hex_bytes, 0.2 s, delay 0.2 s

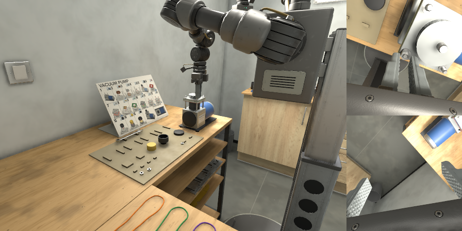R 376 -88 1179, -1 100 0, -91 -1 -41, 110. L 132 243 992, 0 100 0, 43 0 91, 15. Base. Camera 444, 0 34 94, 100 0 0

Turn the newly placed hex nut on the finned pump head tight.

8008008008008008000007F97FD83A80180180FDC7800800800
